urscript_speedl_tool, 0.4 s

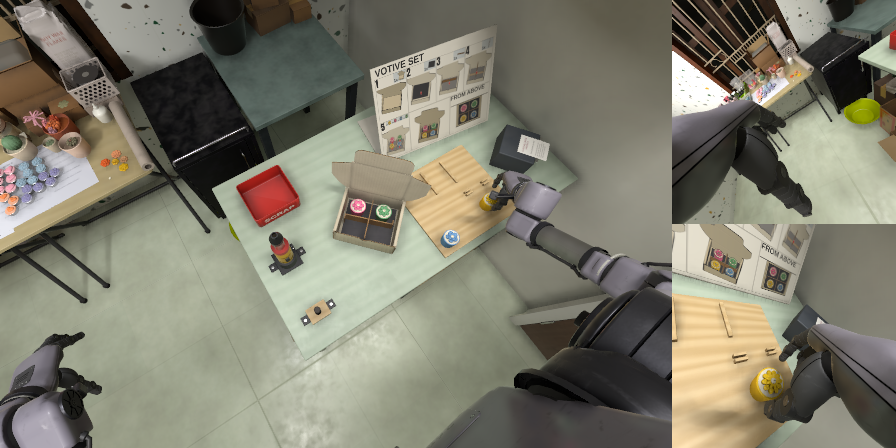R 477 857 421, 0 100 0, 31 0 95, 40, tips 15 9 124, 24 84 125, 5 43 74, -11 40 66, -27 38 60. L -505 701 -28, 0 100 0, 60 0 -80, 96, tips 15 12 123, 26 -105 124, 5 -106 125, -16 -106 122, -40 -102 103. Base. Camera 930, 0 93 36, 100 0 0

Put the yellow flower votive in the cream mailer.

speedl(in_tool([0.003, -0.001, 0.051, 0.00, 0.01, 0.00]), a=5) # right
rq_move(148) # right
set_thumb([0.000, 0.000, 0.000]) # right
set_index([0.000, 0.000, 0.000]) # right
set_middle([0.000, 0.000, 0.000]) # right
set_ring([0.000, 0.000, 0.000]) # right
set_little([0.000, 0.000, 0.000]) # right
speedl(in_tool([0.000, 0.000, 0.000, 0.00, 0.00, 0.00]), a=5) # left
rq_move(0) # left
set_thumb([0.000, 0.000, 0.000]) # left
set_index([0.000, 0.000, 0.000]) # left
set_middle([0.000, 0.000, 0.000]) # left
set_ring([0.000, 0.000, 0.000]) # left
set_little([0.000, 0.000, 0.000]) # left
set_base([0.000, 0.000, 0.000])
